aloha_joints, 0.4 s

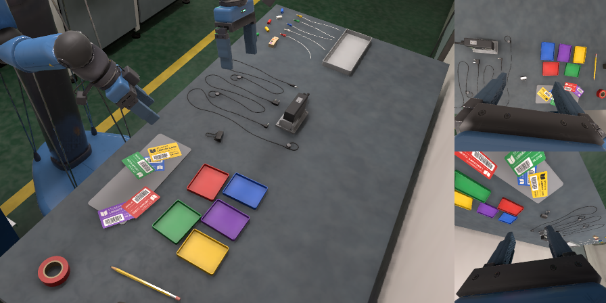R joints 0 5 113 26 -87 -51, 551 -123 189, 48 43 -77, -79 60 -16, 65. L joints -13 40 87 2 -108 -166, 673 70 298, 31 -10 -95, -2 -99 10, 94. Torso joints 786. Camera 1082 -627 851, -34 57 -74, 81 58 7
[-0.228, 0.703, 1.515, 0.034, -1.887, -2.899, 1.00, 0.008, 0.087, 1.980, 0.447, -1.522, -0.884, 0.69, 0.786]

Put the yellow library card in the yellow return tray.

[-0.229, 0.702, 1.518, 0.033, -1.888, -2.899, 1.00, -0.040, 0.163, 1.822, 0.630, -1.451, -0.838, 0.69, 0.786]
